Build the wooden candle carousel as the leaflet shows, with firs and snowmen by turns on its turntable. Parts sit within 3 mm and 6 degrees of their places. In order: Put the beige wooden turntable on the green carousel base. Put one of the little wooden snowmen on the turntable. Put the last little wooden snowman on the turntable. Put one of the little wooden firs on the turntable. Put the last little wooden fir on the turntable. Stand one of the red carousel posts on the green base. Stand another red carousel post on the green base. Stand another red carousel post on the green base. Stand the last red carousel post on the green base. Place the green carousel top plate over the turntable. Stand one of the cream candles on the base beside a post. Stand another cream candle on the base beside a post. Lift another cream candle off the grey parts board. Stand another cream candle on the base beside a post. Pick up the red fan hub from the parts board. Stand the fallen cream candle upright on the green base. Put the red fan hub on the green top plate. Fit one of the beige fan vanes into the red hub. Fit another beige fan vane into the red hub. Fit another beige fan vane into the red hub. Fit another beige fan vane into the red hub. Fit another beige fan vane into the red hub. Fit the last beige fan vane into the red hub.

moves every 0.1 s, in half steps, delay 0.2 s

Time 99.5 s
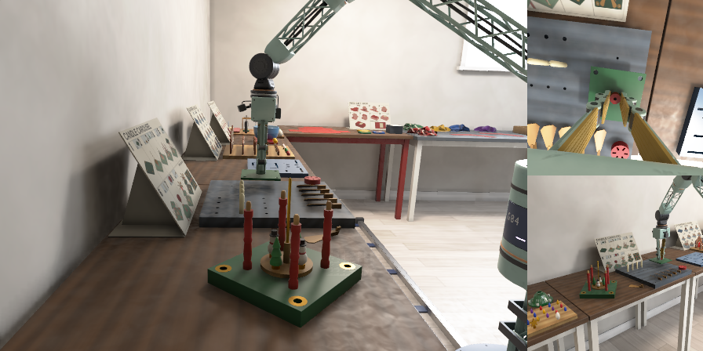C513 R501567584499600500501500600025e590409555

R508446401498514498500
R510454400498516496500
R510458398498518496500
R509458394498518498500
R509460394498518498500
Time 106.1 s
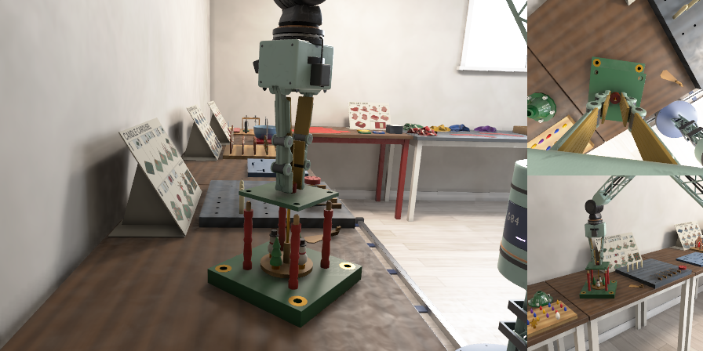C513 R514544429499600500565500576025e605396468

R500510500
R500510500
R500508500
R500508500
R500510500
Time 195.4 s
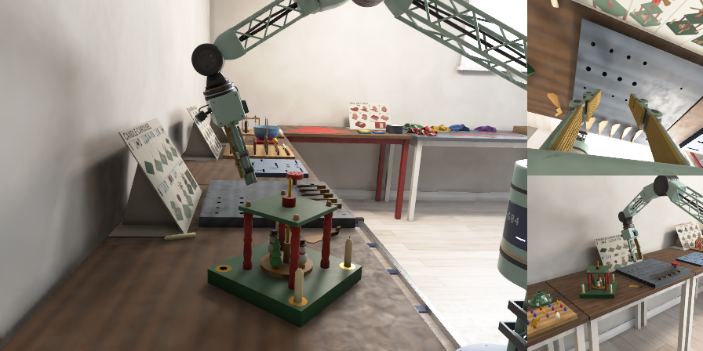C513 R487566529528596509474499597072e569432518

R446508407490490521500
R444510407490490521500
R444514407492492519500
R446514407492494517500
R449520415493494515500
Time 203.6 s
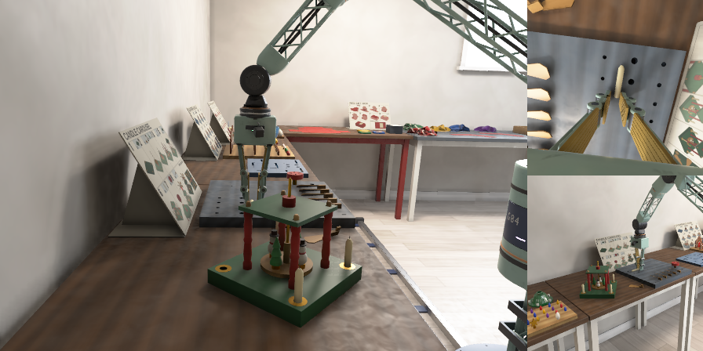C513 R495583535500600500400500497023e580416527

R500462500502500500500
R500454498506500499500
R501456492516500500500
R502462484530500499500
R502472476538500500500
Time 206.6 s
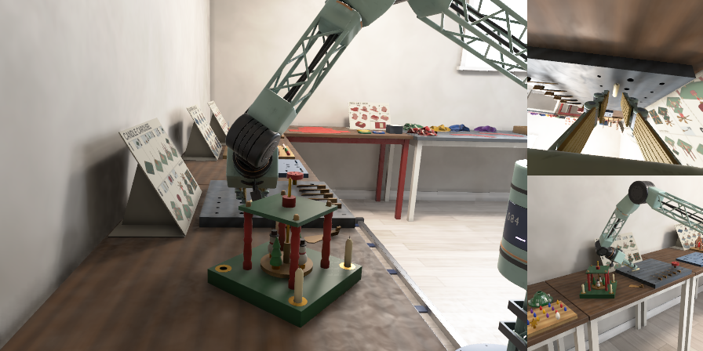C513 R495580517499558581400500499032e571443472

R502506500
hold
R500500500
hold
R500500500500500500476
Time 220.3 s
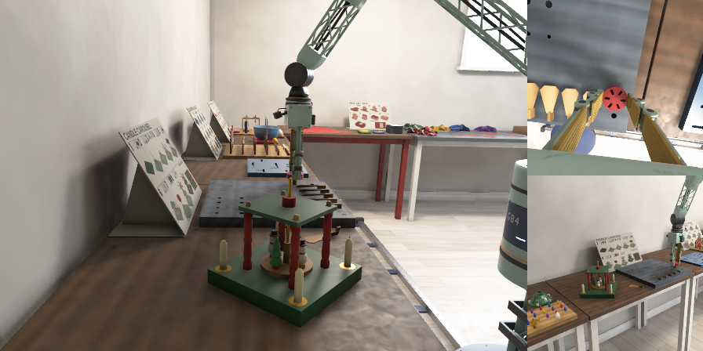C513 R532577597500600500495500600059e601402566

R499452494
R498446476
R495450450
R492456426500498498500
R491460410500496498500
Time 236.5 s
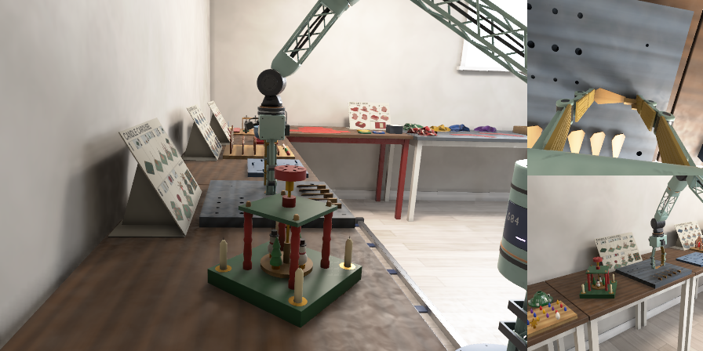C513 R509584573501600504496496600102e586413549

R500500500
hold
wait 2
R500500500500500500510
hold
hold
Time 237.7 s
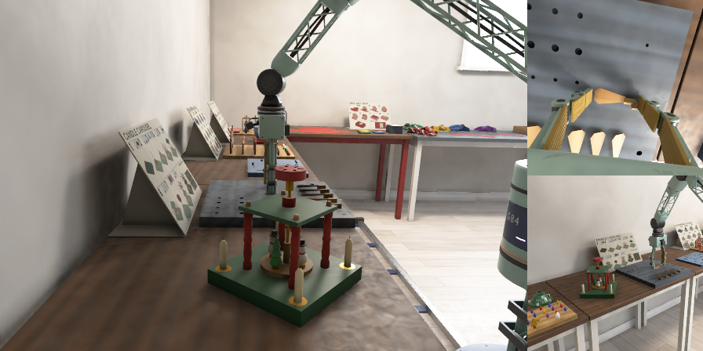C513 R509583573501600504495496600112e586412549

R500458500499514492500
R501466506496530480500
R501476510491544471500
R501484514486552463500
R506484516484556463500
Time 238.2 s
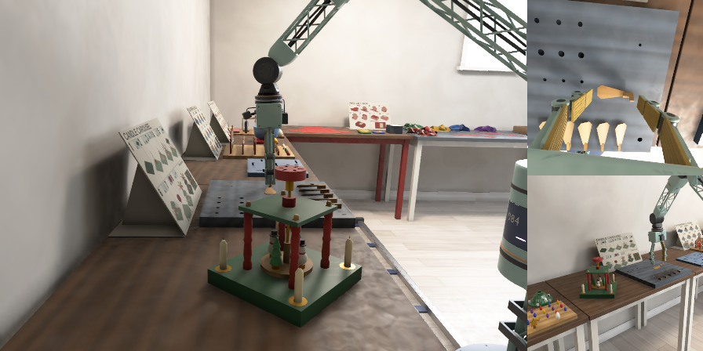C513 R509574573508600503506497600112e587411548

R504490518480558464500
R504492518474558466500
R504492518471558469500
R504492518467558473500
R504492518464558478500
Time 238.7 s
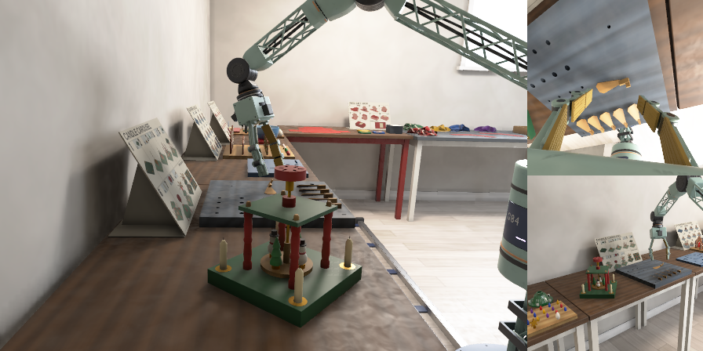C513 R510570577533592478554501584112e578431562

R504494520462558480500
R504494520460558484500
R502494520461556488500
R502498522463552494500
R500504520468546497500
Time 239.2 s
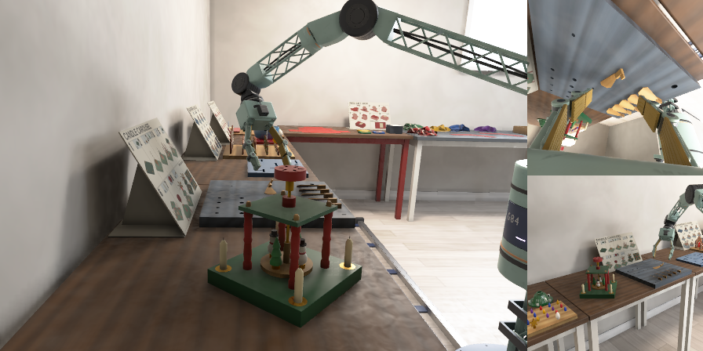C513 R511567582525571434591506540112e581450590

R499510514472536499500
R499516508480526500500
R498518502
R500514502
hold
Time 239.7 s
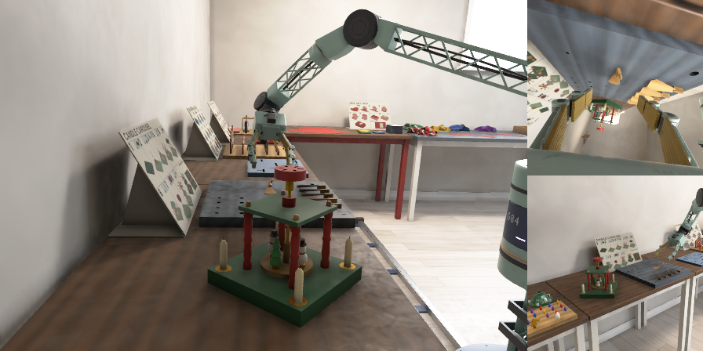C513 R511569585502553415599508508112e587455603

R500504500
hold
hold
R500500500500500500460
R500500500500500500460
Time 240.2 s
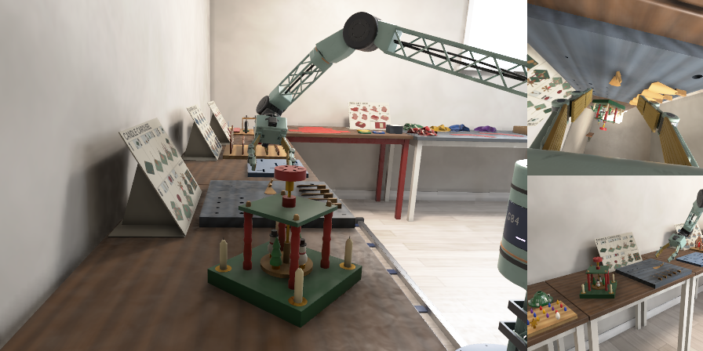C513 R510570585502553415599509507112e587455603

R500500500500500500460
R500500500500500500460
R500500500500500500460
R500500500500500500460
R500500500500500500460
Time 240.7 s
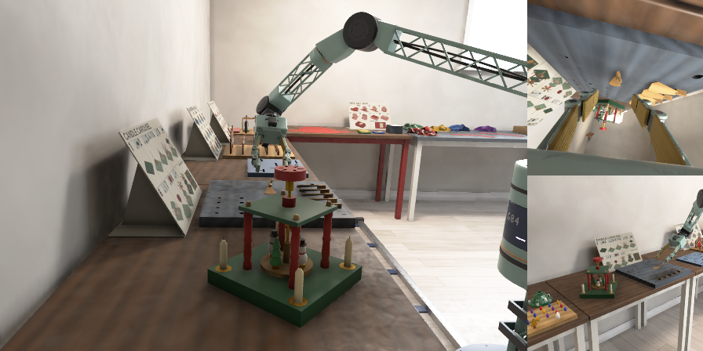C513 R510570585502553415599509507069e587455603

R500500500500500500471
hold
hold
R500502498
R500510498500502500500
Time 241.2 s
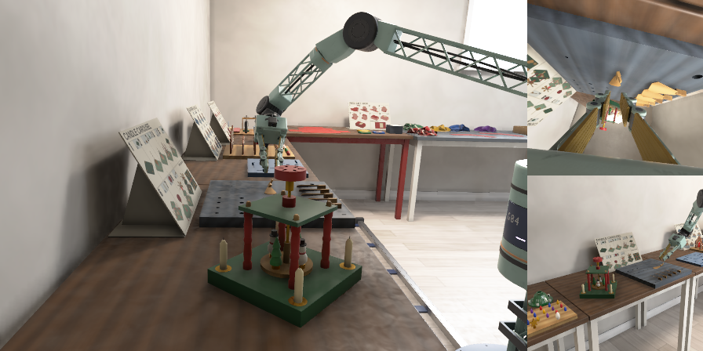C513 R510570585502553415599509507026e587455603

R500522498
R500534498
R498542498502502502500
R496540498
R498532500
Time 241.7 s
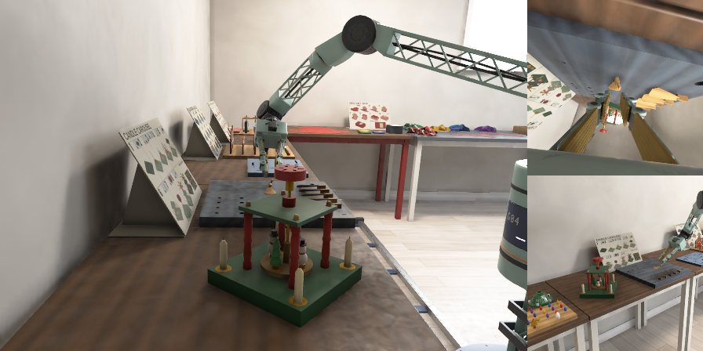C513 R510577585500553415599509506026e586459604

R498522500500500500500
R500512500
R498504500
hold
hold
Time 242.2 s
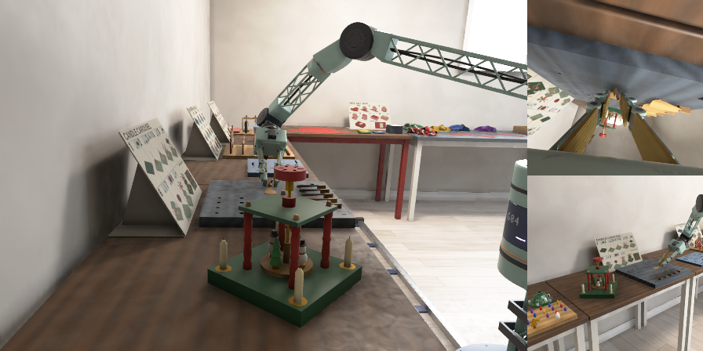C513 R510582585500553415599509506026e585463604

R500500500
R500500500500500500474
R500502500
hold
hold
hold
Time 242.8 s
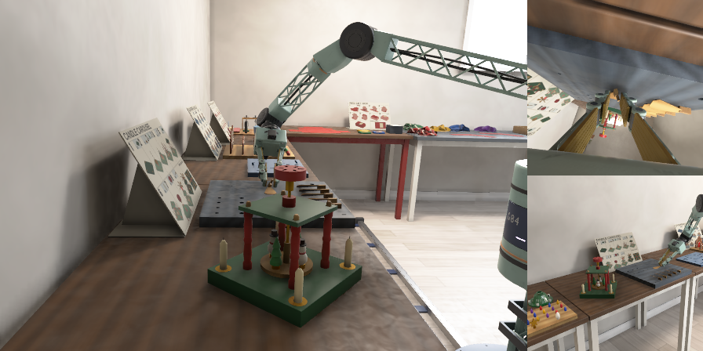C513 R510582585500553415599509506017e585463604

hold
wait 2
R500496500
R500486500
R502470498506500499500
R503452488516500500500
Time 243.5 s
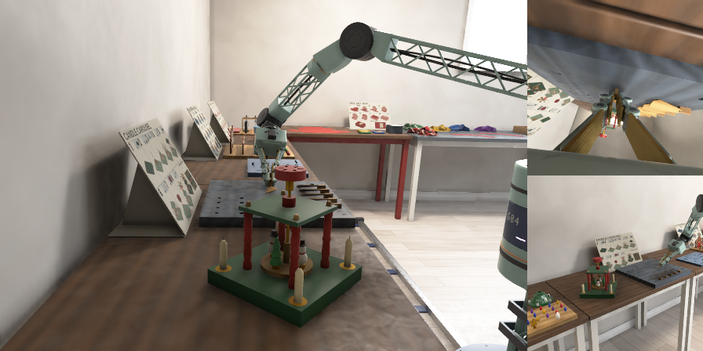C513 R510582585500553415599509506007e585462604

R505444473528500501500
R508452461538502500500
R509462455542500500500
R509468451542500498500
R509470451546500497500
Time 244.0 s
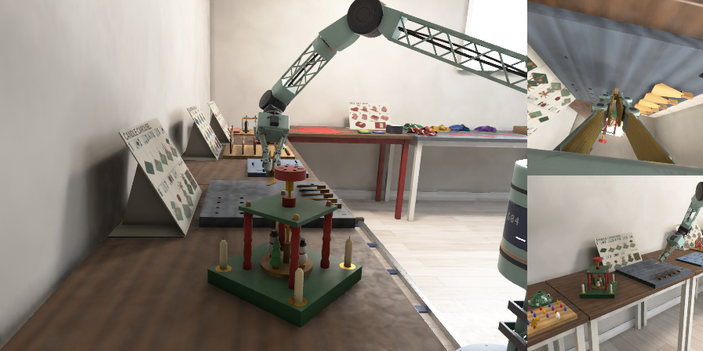C513 R511571578497568427599510505007e590433590

R511472449550500499500
R510474445554500498500
R510476441558502498500
R512478438562502498500
R512478440558502498500
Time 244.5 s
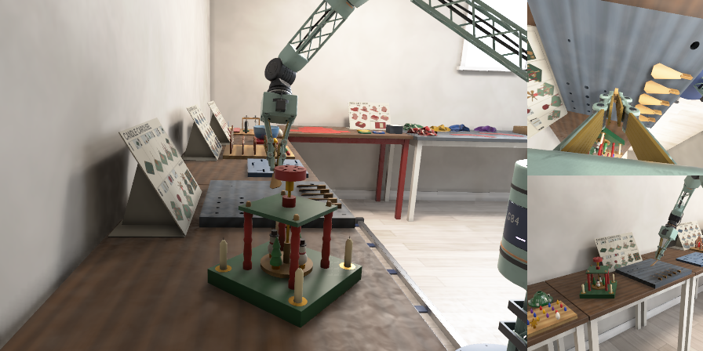C513 R514564565496592460600507507007e598403561

R509482447552502499500
R507488451546502497500
R507492451544502497500
R507496449544502497500
R509498447544502497500
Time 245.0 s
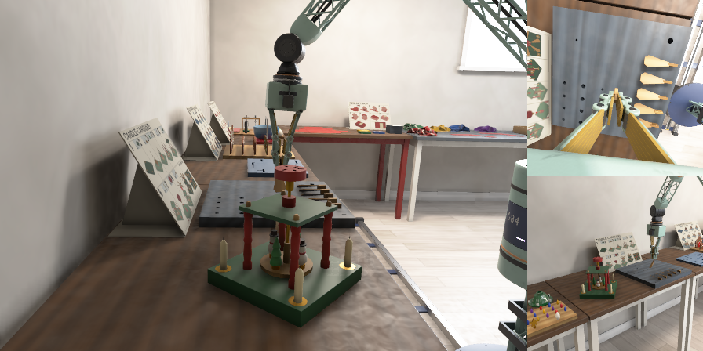C513 R517559550496600504600504507007e602390531

R510504441546502499500
R512512436548504499500
R508518441542504500500
R507522451534502498500
R505520467522500498500
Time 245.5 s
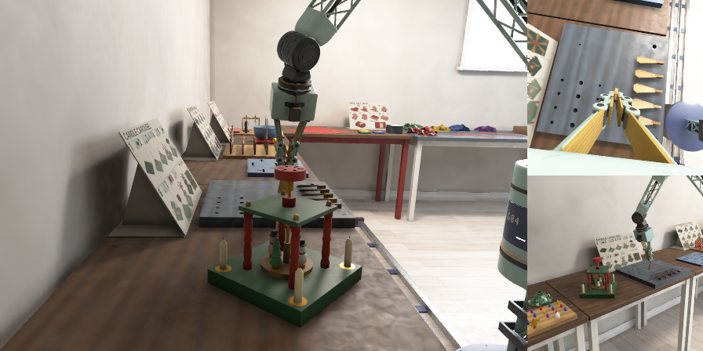C513 R520560535496591541600502505007e598394504

R504514479512500499500
R501508492
hold
hold
R500500500
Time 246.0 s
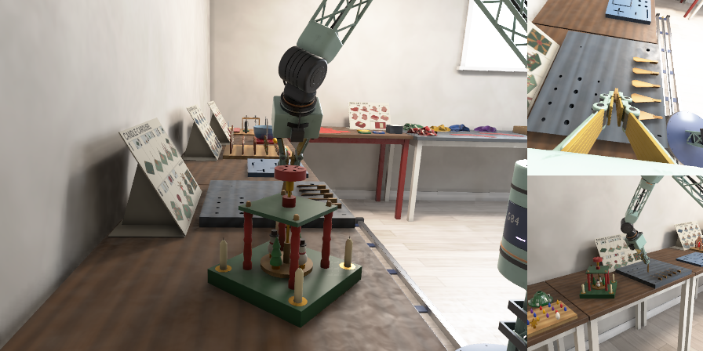C513 R521564528497584554600500505007e594399495

hold
R499500494
R501502490
R502504484
R502506482
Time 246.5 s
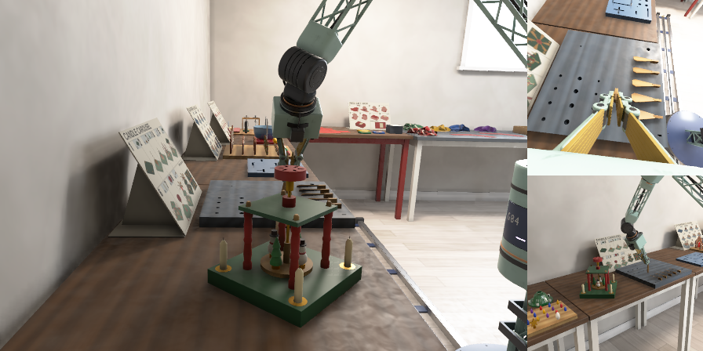C513 R520564528497585553600500505007e594399495

R500504478
R500504476
R501504472
R503504468
R502502466494502501500
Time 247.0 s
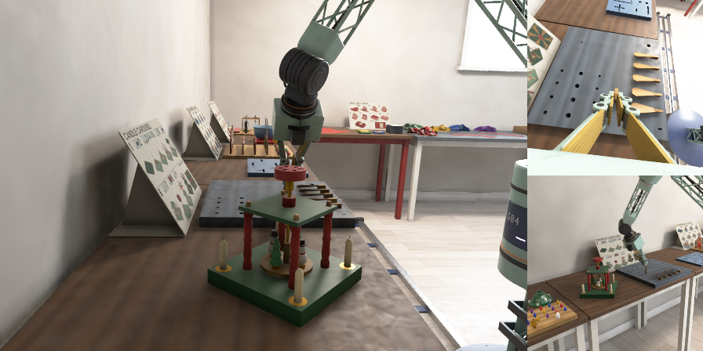C513 R521565522497584554600500505007e594400490

R502502466488500499500
R501504468484500498500
R501508468482500498500
R501512470480500498500
R503516472480500500500
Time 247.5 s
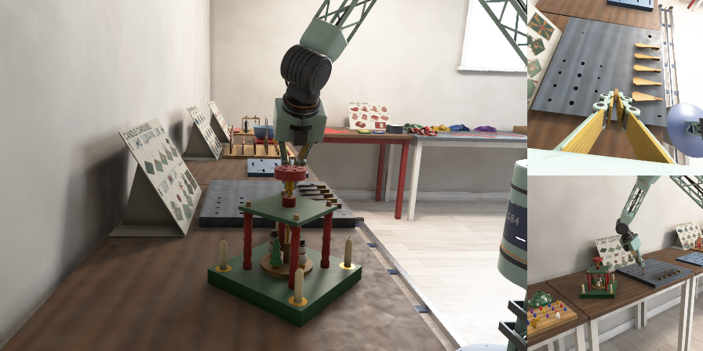C513 R521565514498587549600500505007e595400489

R503520472480500500500
R501522474480500498500
R500524476479502492500
R496528478479502488500
R492532481480502482500
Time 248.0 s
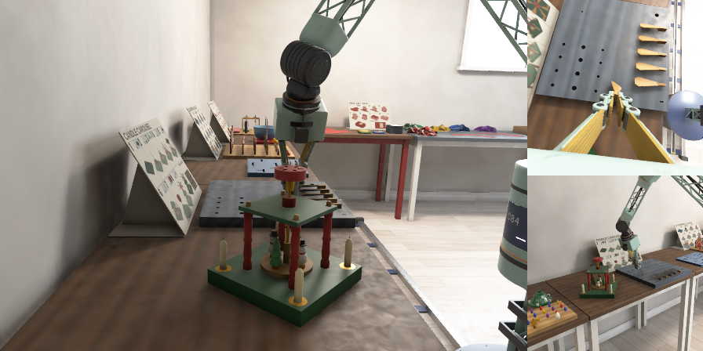C513 R521569505499594535600499505007e595399491

R490534483481502476500
R488538485481502472500
R491540487481504470500
R495542488481504470500
R499542488483504472500
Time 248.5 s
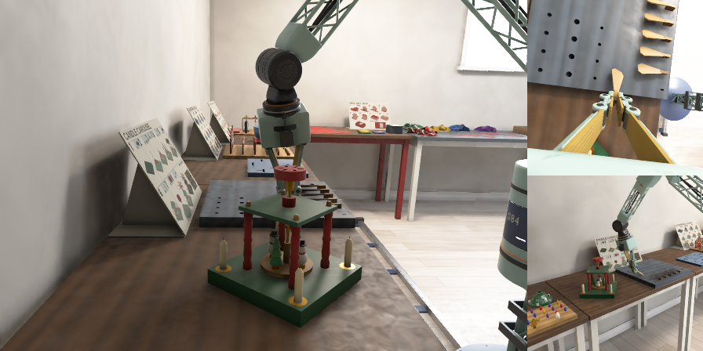C513 R519575499519596521598480504007e583412495

R503538492484504478500
R504532496486506483500
R506528497487506487500
R506526497487506491500
R506520497489504495500
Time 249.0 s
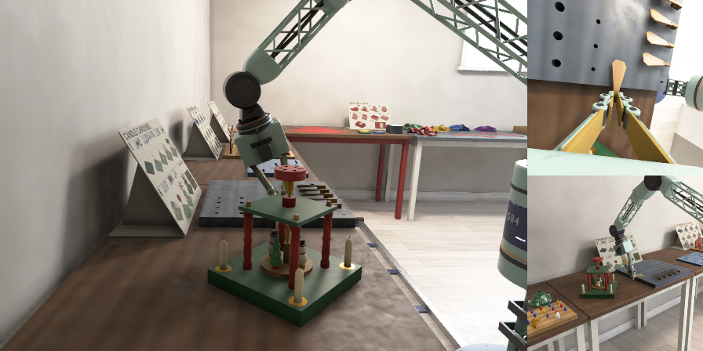C513 R519584497539592508592460504008e572429500

R504512500
hold
hold
R502508500496500500500
hold
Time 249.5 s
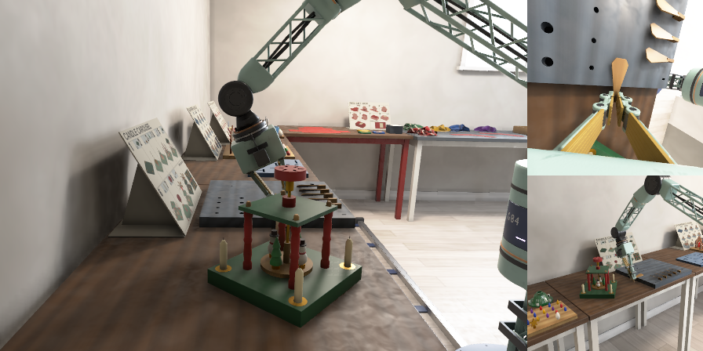C513 R520586496543590503590457504007e571431502

hold
R500500500500500500500
hold
hold
hold
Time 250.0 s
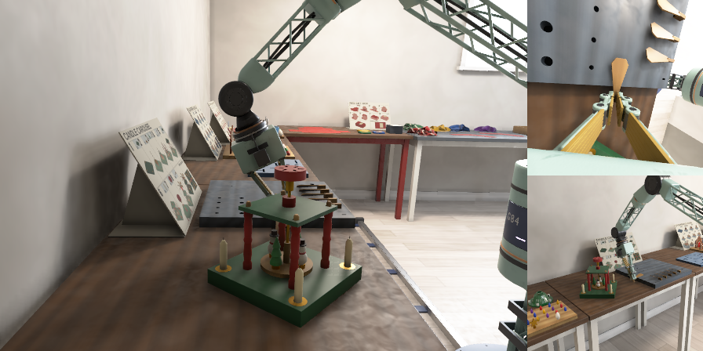C513 R520586496543590503590457504007e571431502

hold
R500500500500500500519
hold
hold
hold
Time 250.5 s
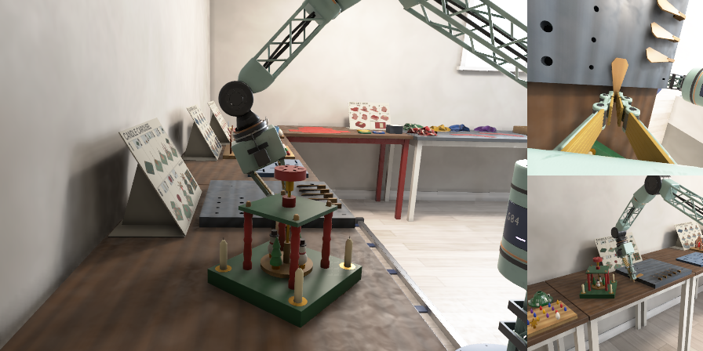C513 R520586496543590502590457504007e571431502

hold
hold
hold
R500500496499500494500
R499498494499500490500
hold
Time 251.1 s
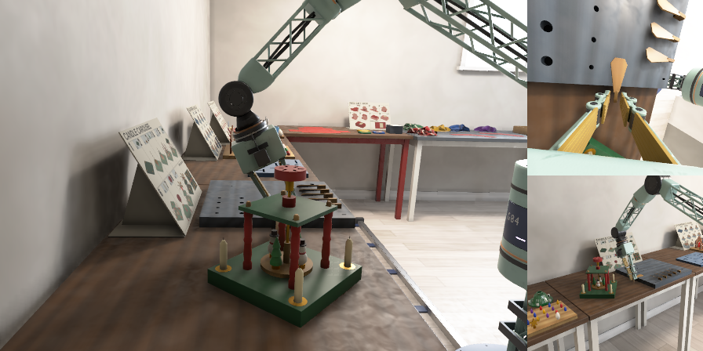C513 R520586496543590502590457504026e571431502

hold
hold
hold
hold
R500500500500500500474
hold
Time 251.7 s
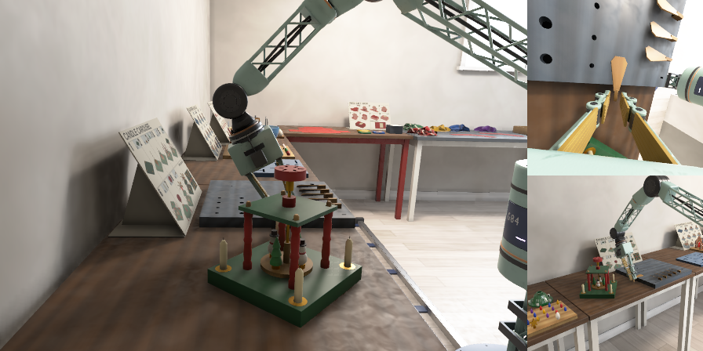C513 R520586495547588502588453504026e569434502

hold
hold
hold
hold
hold
hold
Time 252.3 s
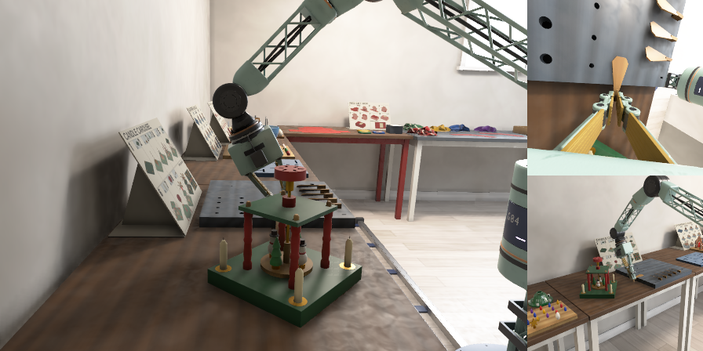C513 R520586495547588502588453504007e569434502

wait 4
R502496500
R502486500
R500472498
R497450494500492502500
R496430484501482506500
R494410464499470510500
R490406445497462512500
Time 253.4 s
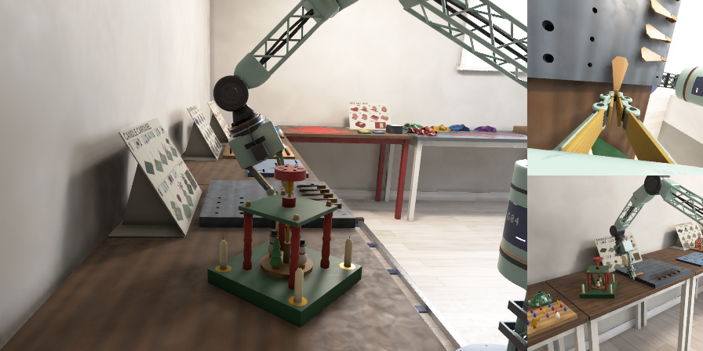C513 R520578495545589503589454508007e574426500

R489408429497454514500
R488414419494448517500
R485418413492444517500
R485424411488444517500
R485428409486444516500
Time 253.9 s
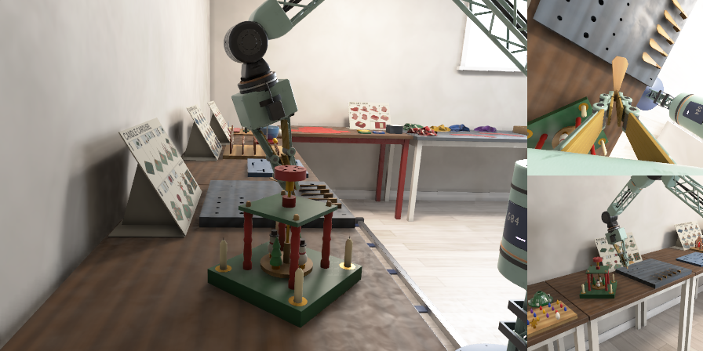C513 R517554478529595514583468545007e590406485

R485426409481442514500
R482428407479444512500
R484434407479448510500
R485440409481454508500
R485446413483460506500
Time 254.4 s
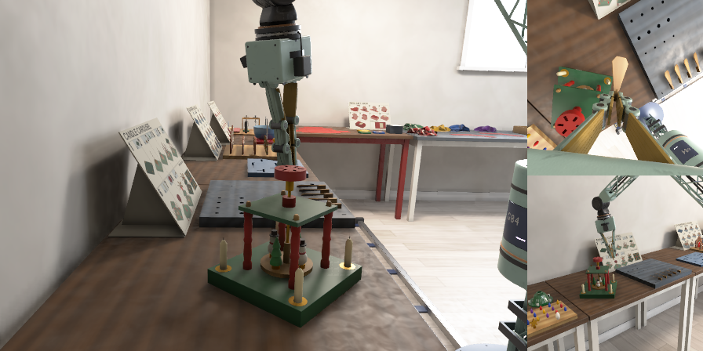C513 R513537455510599512554484583007e602395478

R486458423486470503500
R489474435488476501500
R493496450490484501500
R493512467492490501500
R496522482
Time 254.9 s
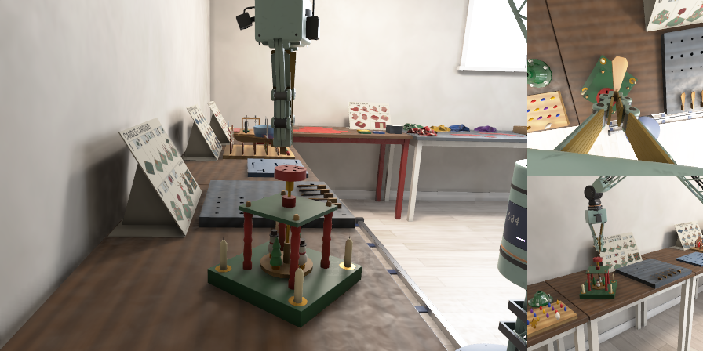C513 R510523432503600502521498598007e608392471

R500518496498498500500
R500508502
hold
hold
R500500500
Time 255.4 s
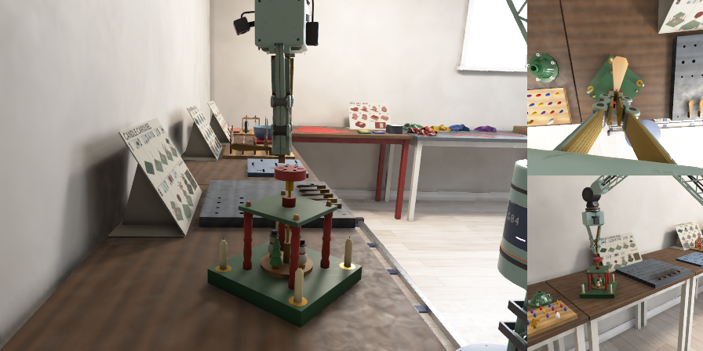C513 R509527429502600499518500598007e606394471

R500502502
R498506504
R498508504
R498508502
R500508500
R500508500
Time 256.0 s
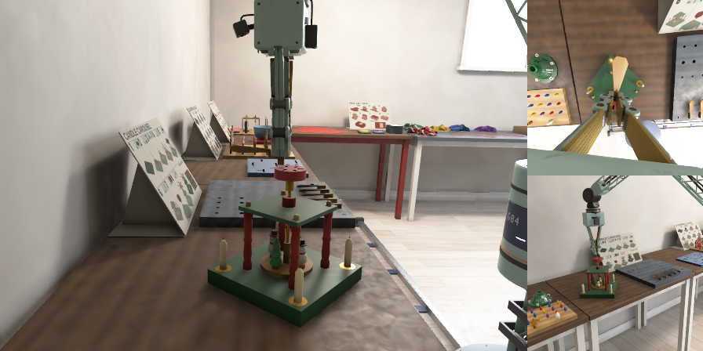C513 R509528430502600499518500598007e606394471

R500506500
R500506500
R500506500
R500508500
R500506500
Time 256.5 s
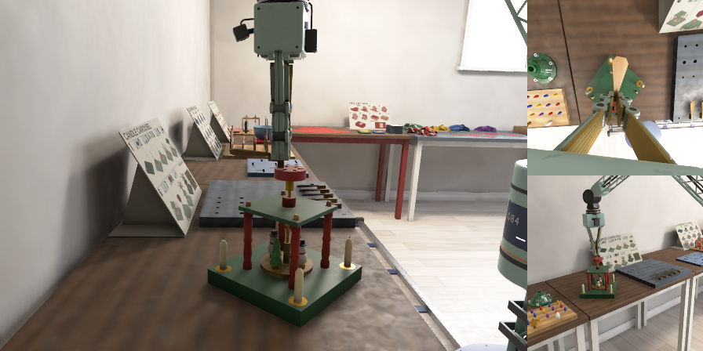C513 R509530430502600500518500598007e605395471

R500506500
R500506500
R500508500
R500508500
R500508500
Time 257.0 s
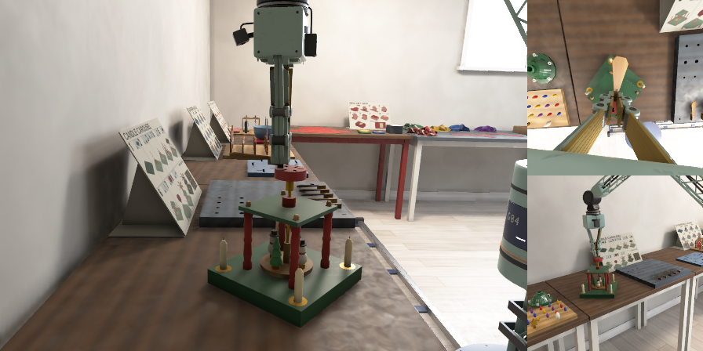C513 R509532430502600500518500598007e605395470

hold
hold
R500500500500498500510
hold
R500502500500500500500
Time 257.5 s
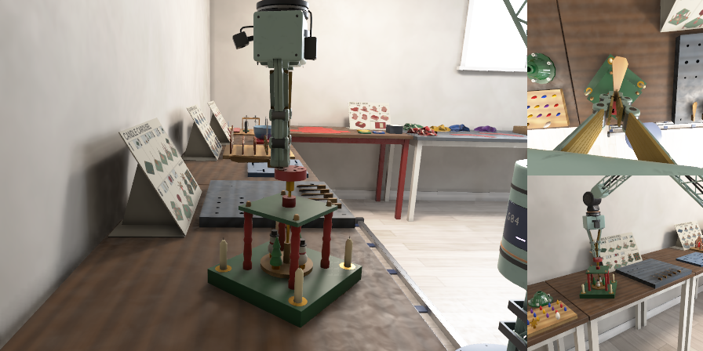C513 R509533430502600499517500598007e605396470

hold
R500500500
R500492500
R500482500
R500466500
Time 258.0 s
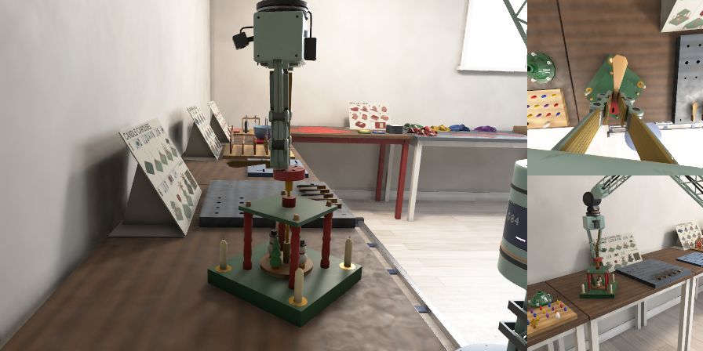C513 R509533430502600499517500598017e605396470

R500452500
R505454510
R513466525
R523488546500498500500
R533508565500496500500
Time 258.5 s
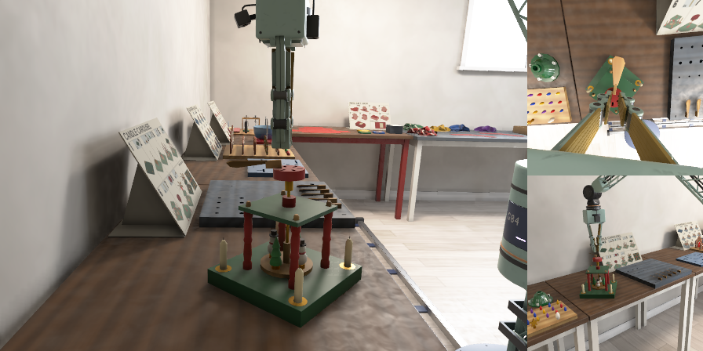C513 R510523431502600499517500598017e608392472

R540522580502496500500
R545532586502496500500
R547536588502496498500
R547538590502494498500
R545540588502494500500
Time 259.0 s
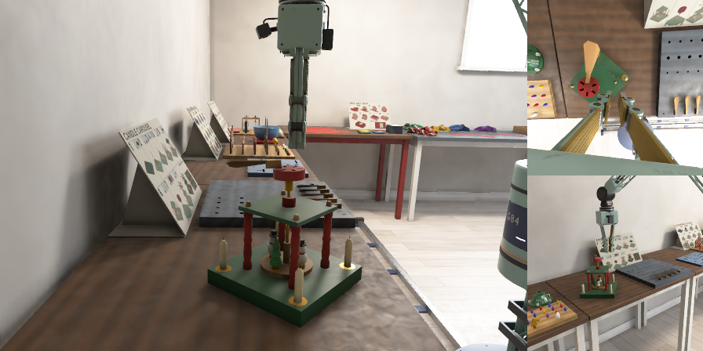C513 R521529453501600499514500599017e615382484

R545540588504494500500
R543542586504494500500
R545544586504492498500
R545544586504492498500
R543544586504494500500
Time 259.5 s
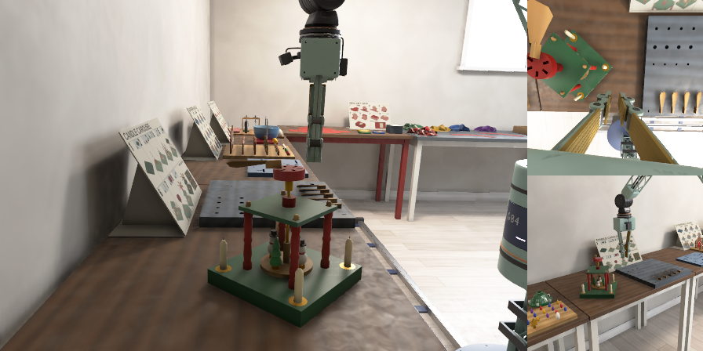C513 R533540476501600500507500600017e619377495

R545544586504494500500
R545546584504494500500
R545548586504494500500
R545548586504494500500
R543548584504494500500
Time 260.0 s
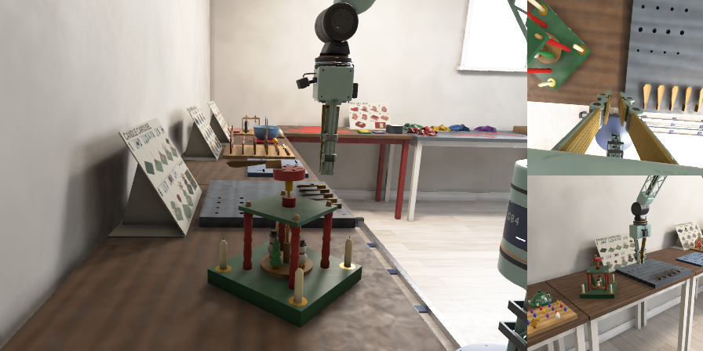C513 R545553499500600501501499600017e618376506

R543550582504494500500
R540554580504494500500
R540556574504496500500
R532560561504498500500
R522560542504498500500
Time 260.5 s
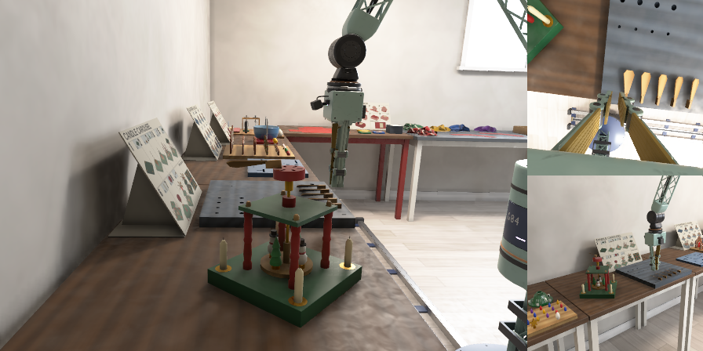C513 R556567521499600501496499600017e614379518

R510556523
R505554508
R500542500
R500528498
R500512500
